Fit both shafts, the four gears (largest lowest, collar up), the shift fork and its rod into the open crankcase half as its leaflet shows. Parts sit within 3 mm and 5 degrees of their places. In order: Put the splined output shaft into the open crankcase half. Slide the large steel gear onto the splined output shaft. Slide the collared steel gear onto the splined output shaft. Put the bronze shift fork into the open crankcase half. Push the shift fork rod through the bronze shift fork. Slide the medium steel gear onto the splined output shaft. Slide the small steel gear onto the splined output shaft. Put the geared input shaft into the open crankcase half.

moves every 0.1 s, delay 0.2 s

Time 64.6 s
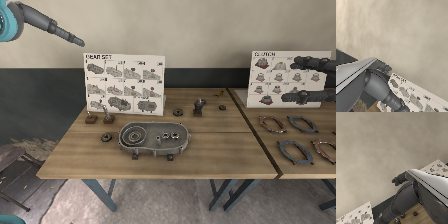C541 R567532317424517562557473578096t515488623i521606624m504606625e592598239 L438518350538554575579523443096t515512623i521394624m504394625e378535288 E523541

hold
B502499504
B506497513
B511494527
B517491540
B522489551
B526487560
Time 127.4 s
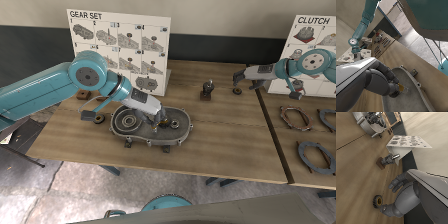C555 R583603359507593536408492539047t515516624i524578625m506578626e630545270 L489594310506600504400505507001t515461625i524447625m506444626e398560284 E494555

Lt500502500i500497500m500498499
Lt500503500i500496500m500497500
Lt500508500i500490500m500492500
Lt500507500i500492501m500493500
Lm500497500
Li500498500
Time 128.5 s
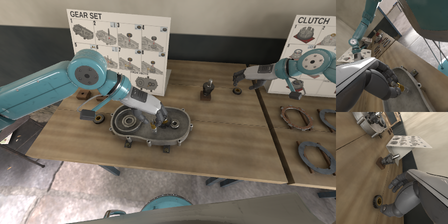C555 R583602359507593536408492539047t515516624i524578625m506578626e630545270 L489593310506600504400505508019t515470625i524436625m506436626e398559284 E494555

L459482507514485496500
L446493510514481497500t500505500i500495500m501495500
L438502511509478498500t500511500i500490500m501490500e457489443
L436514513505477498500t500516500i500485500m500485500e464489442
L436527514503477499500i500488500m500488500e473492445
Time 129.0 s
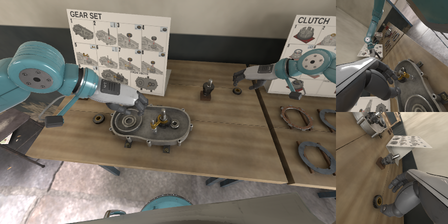C555 R583602359507593536408492539047t515516624i524578625m506578626e630545270 L473584313508597523401511489021t515471625i524435625m506435626e383555271 E494555

L439536514502478499500e482494453
L444538512503480499500
L457532508503485499500
L474521505503491500500
L488510503502495500500
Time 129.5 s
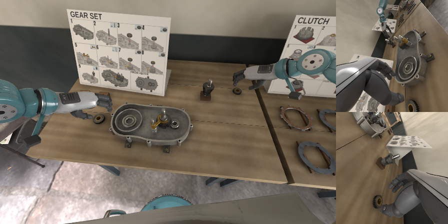C555 R583603359507593536408492539047t515516624i524578625m506578626e630545271 L438599321499595532415516450052t515487625i524420625m506420626e369550242 E494555

L496503501
L499500500
hold
hold
L500501502498500500500
L500503504494500500500
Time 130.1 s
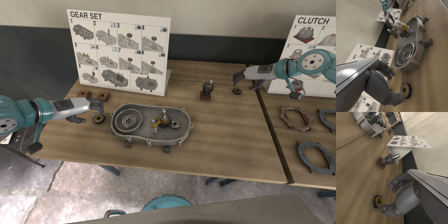C555 R583603359507593536408492539047t515516624i524578625m506578626e630545270 L433603322497594534419518445053t515487625i524420625m506419626e368550240 E494555

L499508509487500499500
L498513512481500498500
L499518513480500498500
L500521511483500498500
L500520506489500499500
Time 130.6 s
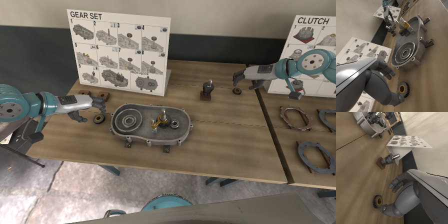C555 R583603359507593536408492539047t515516624i524578625m506578626e630545270 L433607326499599514419507442053t515487625i524420625m506419626e372555250 E494555

L500517503t500496500i500503500m500504500
L500511501t500494500i500505500m500506500
L500506500
L500502500500500500500t500495500i500505500m500506500
Li500505500m500506500
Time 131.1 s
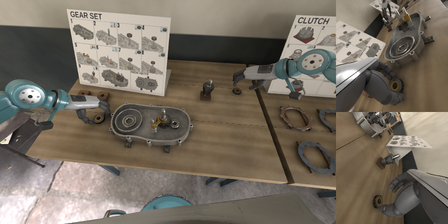C555 R583603359507593536408492539047t515516624i524578625m506578626e630545271 L433616328500600500419501442045t515484625i524423625m506424626e375558255 E494555

Lt500495500i500505500m500506500
Lt500494499i500505500m500506499
Lt500499499i500505500m500501499
Li500505500
Lt500495499i500500499m500503499
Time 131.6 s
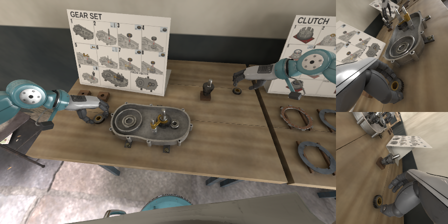C555 R583603359507593536408492539047t515516624i524578625m506578626e630545271 L433616328500600500419500442037t515482625i524430625m507430626e375558255 E494555

Lt501489499i500502499m500505499
Lt501483497i499504498m500508498
L499500499t501483497i499506499
L500499500
L500492500
L501483500m499508498
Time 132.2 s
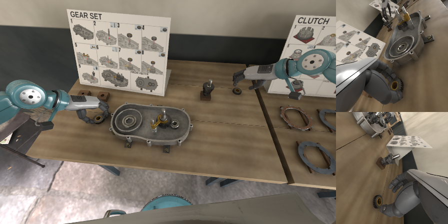C555 R583603359507593536408492539047t515516624i524578625m506578626e630545270 L433616327500600500419500442035t515480624i524431625m507430625e375558255 E494555

L505475499503501500500
L514470497507504501500
L527468494512508501500
L542467492516513500500
L553468491516517499500e505498514
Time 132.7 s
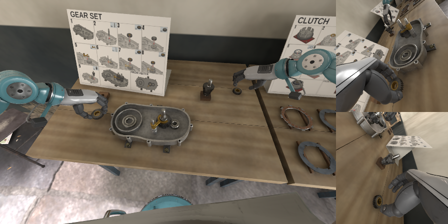C555 R583603359507593536408492539047t515516624i524578625m506578626e630545270 L437605327500600507416504445035t515480624i524431625m506430626e374556254 E494555

L559468490513518499500
L561469491508518499500
L561470492503518499500
L561476493497519501500
L561485494491519503500
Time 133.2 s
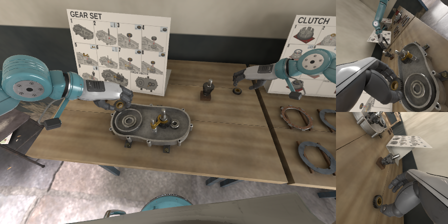C555 R583602359507593536408492539047t515516624i524578625m506578626e630545270 L469586322508596528404514478035t515480624i524431625m506430626e382556269 E494555

L558493495486518505500
L552500496484515507500
L539506497486511507500e546494531
L523509498491507505500e529496517
L510508499496503502500
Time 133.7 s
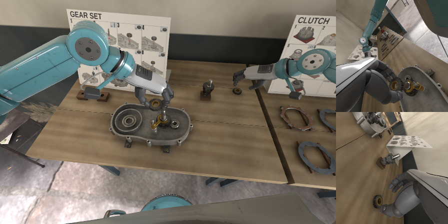C555 R583603359507593536408492539047t515516624i524578625m506578626e630545270 L495583319504600506400504503035t515480624i524431625m506430626e403554290 E494555

hold
hold
hold
L499500501
L499500501499500500500
L498500502498500499500
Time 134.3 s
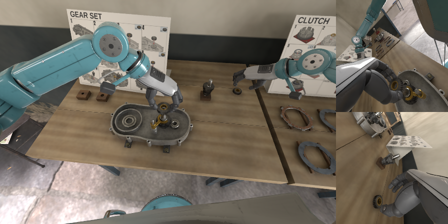C555 R583602359507593536408492539047t515516624i524578625m506578626e630545270 L499586318501600500400501508035t515480624i524431625m506430626e412553294 E494555

L499501502
L499504501
L500507500
L500510500
L500512500
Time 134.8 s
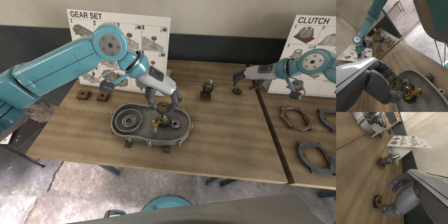C555 R583603359507593536408492539047t515516624i524578625m506578626e630545270 L499587319502600498400502507035t515480624i524431625m506430626e411555294 E494555

L500516500t500485498i499507499m500509497
L500520500
L500520500
L500518500
L499513500
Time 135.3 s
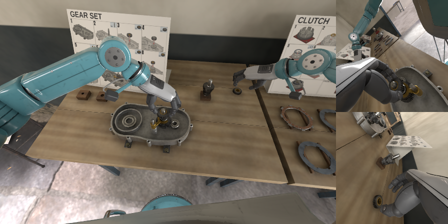C555 R583603359507593536408492539047t515516624i524578625m506578626e630545270 L499595319502600498400502508035t515480625i524431625m506430626e411559292 E494555

L500506500
L500502500
hold
hold
L500501500t500489498i499505499m500506498
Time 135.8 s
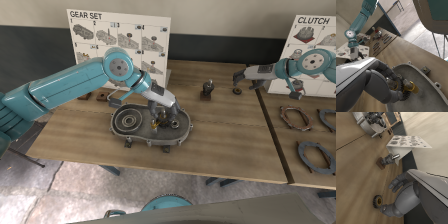C555 R583603359507593536408492539047t515516624i524578625m506578626e630545270 L499600319502600498400502507036t515481625i524431625m506429625e411561292 E494555

Lt500496499i500502499m500502499
L500500500t500501500i500499500m500499500
Lt500501500i500499500m500499500
Lt500502500i500498500m500498500
Lt500502500i500498500m500498500
Lt500505500i500493500m500494500
Lt500503500
Lt500501500
Lt500499500
R500501501498500500500 L500498500
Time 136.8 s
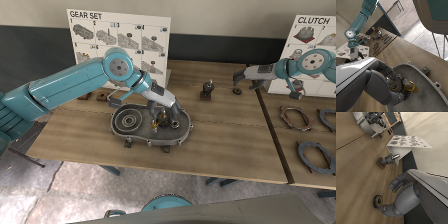C555 R583602359507593536408492539047t515516624i524578625m506578626e630545270 L499600319502600498400502507048t515486625i524423626m506422626e411561292 E494555

R500502503496500501500 L500494500t500499500
R501506507490500502500 L499482500
R502511512482500503500 L497468500502500500500
R501516514479500503500 L487456498507501498500
R501520513480500503500 L472451495514503495500e465477487
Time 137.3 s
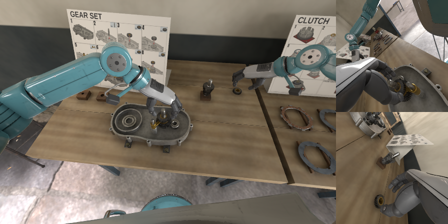C555 R583605361504598521409495540047t515516624i524578625m506578626e626547277 L498592319502600499400502507047t515484625i524423626m506422626e411558293 E494555

R500520508485500502500 L455456492517504495500
R500518503t500502500i500499500m500499500 L443468490516506498500
R501514501498501500500t500507500i500495500m500494500 L436483490512506502500
R501508500t500506500 L435494491507506504500
R500503501t500505500i500495500m500494500 L438500492504506506500
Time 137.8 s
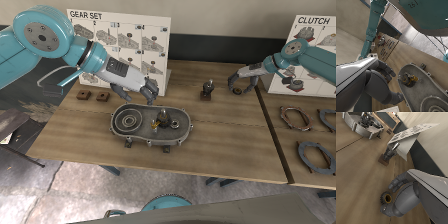C555 R583615364501600500409501541043t515518624i524576625m506576626e617553289 L474573316508597525401504516047t515484625i524422626m506422626e388549279 E494555

Rt500504500i500495500m500494500 L443501493504505506500
Rt500504500i500495500m500494500 L457501495503504504500
Rt500499500i500495500m500494500 L475501497502502502500
Ri500495500m500500499 L489501499501501501500
Ri500495500
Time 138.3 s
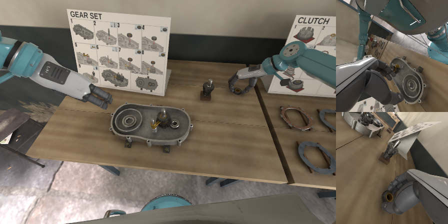C555 R583615364500600500409500541031t515522625i524569626m506569626e616553289 L449573313503595532403496523047t515484625i524422626m506422626e376547262 E494555

Ri500494500
Rt500506499i500498499m500496499
Rt501512498i499497499m500493499
R499500499t501518496i499495498m500491498
R495496497501500500500i499494498m500493498
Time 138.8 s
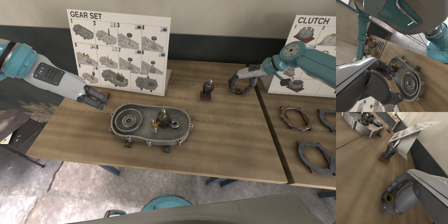C555 R583616364501600500409501541030t515522624i524566626m506567625e616553289 L449573313503595532403495524047t515484625i524422626m506422626e375547261 E494555

R488489494504499499500t501510498i499495498m500495498
R475475486509498499500
R462462477514497499500t501511498m500494498
R451451470517497500500t501513498
R443447467517496502500t500514497i499494499m500493498e516480480
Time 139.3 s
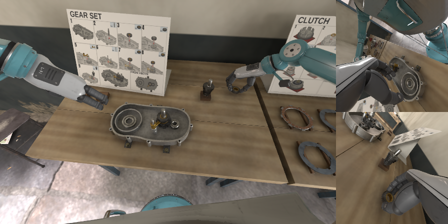C555 R576609360502600509408498539029t516522624i523566625m506567625e620551285 L449573313503595532403495524047t515484625i524422626m506422626e375547261 E494555

R440450466514496504500t500515497i499493499
R440458466509496505500
R441472467504495506500m500492497
R442486468499495506500
R442495469494495504500
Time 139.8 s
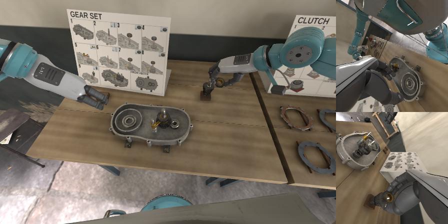C555 R543583343496594533406485531029t515523624i523566626m506567625e626543279 L449573313503595532403495524047t515484625i524422626m506422626e375547261 E494555

R441499470491496502500e471504536
R440500470487496499500e460500543
R441500471483496496500 L499500500
R446502474483497494500
R453504477486497493500
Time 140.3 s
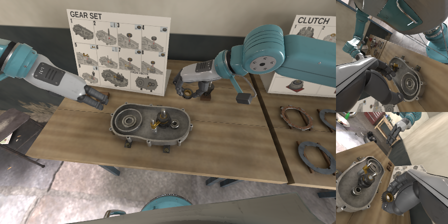C555 R512582326493599514404489527029t515523624i523566626m506567625e609544298 L448573313503595532403495524047t515484625i524422626m506422626e375547261 E494555

R468508484491498495500
R483509491496499497500
R494507497
hold
L500500500
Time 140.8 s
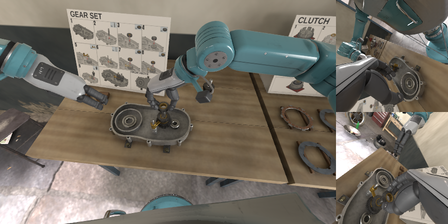C555 R497586319501600500403501525029t515523624i523566626m506567625e592545308 L448573313503595532403495524047t515484625i524422626m506422626e375547261 E494555

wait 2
R500500500
R500501499
R501503499
R501505500
R501507500499500500500
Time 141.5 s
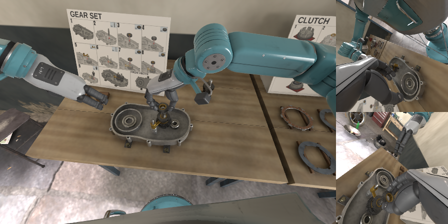C555 R497586319501600500403501525029t515523624i523566626m506567625e593546308 L448573313503595532403495524047t515484625i524422626m506422626e375547261 E494555

R500509500
R500512500
R500515500
R500516500
R500514499
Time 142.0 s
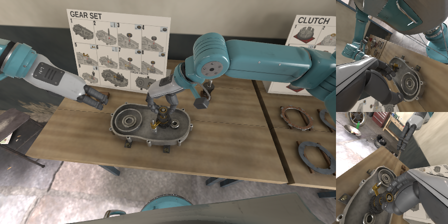C555 R498591319501600499403501525029t515523624i523566626m506567625e593548307 L448573313503595532403495524047t515484625i524422626m506422626e375547261 E494555

R500510500
R500506500
hold
hold
hold
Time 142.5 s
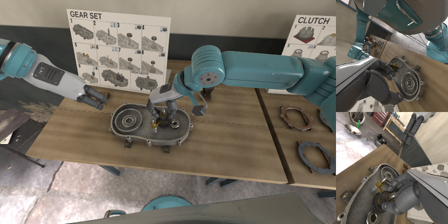C555 R498597319501600499403501525029t515523624i523566626m506567625e593551307 L448573313503595532403495524047t515484625i524422626m506422626e375547261 E494555

Rt501507499i500497499m500496499
R500499500t500499500i500499500m500499500
Ri500501500m500501500
Rt500499500i500502500m500502500
Rt500499500i500503500m500503500
Rt500498500i500503500m500503500
Rt500496500i500507500m500505500
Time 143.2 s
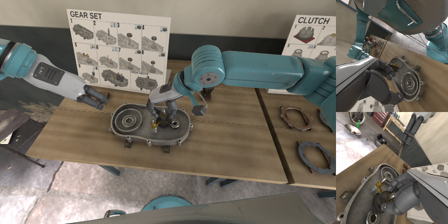C555 R498596319501600499403501525033t515520625i524567626m506569625e593551307 L448573313503595532403495524047t515484625i524422626m506422626e375547261 E494555

Rt500497500
Rt500500499
Rt500501500
R500496500
R501491500
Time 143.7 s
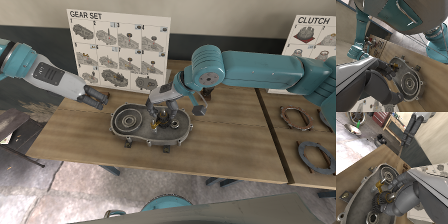C555 R498596319501600499403501525041t515518624i524575626m506574625e593551307 L448573313503595532403495524047t515484625i524422626m506422626e375547261 E494555

R503480501502499501500e505487500
R507471504505498503500e511483498
R518470511510495506500 Le499497499
R530476518515491507500
R541486526516488505500
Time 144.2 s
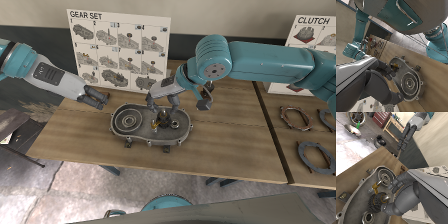C555 R500587320497600504403497522041t515519625i524575626m506574625e598545305 L448573313503595532403495524047t515484625i524422626m506422626e375547261 E494555

R547495530515486502500t500498500i500502500m500502500
R549501534511486498500t500493500i500507500m500508500
R549503535508486494500m500507500
R548505535505485492500
R548507534503485492500
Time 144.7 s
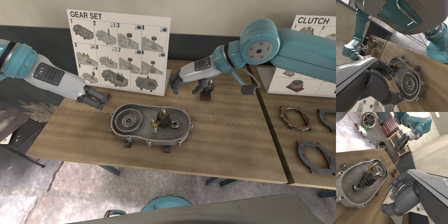C555 R522582336490596527401490498049t515515625i524579626m506579626e615544293 L448573313503595532403495524047t515484625i524422626m506422626e375546261 E494555

R543507531503487495500
R536506526503489497500
R524504517502493498500
R513502509502496498500
hold
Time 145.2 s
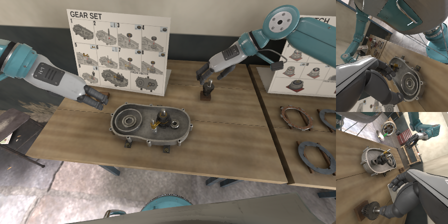C555 R544585351491595530403499475055t515512625i524582626m506582626e615546292 L448573313503595532403495524047t515484625i524422626m506422626e375546261 E494555

R501500501
hold
hold
R499501501
R499504502
R498511504e497501503
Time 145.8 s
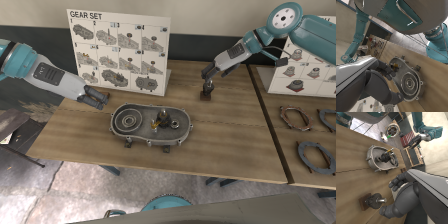C555 R546586353492595531404501473055t515512625i524582626m506582626e615546292 L448573313503595532403495524047t515484625i524422626m506422626e375546261 E494555

R497517506e496503504
R497523507
R497527506
R499526503
R499521501t500505500i500497500m500497500
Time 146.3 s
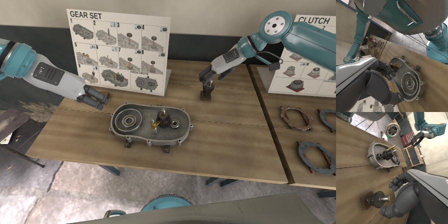C555 R545592355492595531404501473055t515512625i524582626m506582626e614547293 L448573313503595532403495524047t515484625i524422626m506422626e375546261 E494555

R500513500t500507500i500495500m500495500
R500507500m500495500
Rt500505500i500495500m500495500
Rt500499500i500494500m500495500
Ri500494500m500495500
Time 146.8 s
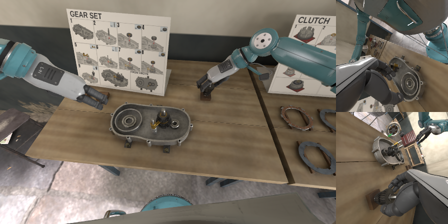C555 R545601356492595531404501473045t515517625i524577626m506577626e612551293 L448573313503595532403495524047t515484625i524422626m506422626e375546261 E494555

Ri500494500m500494500
Rt500502499i500498499m500499499
Rt501510499i499496499m500497499
Rt501519497i499493498m500494498
Rt501519496i499491498m500492497
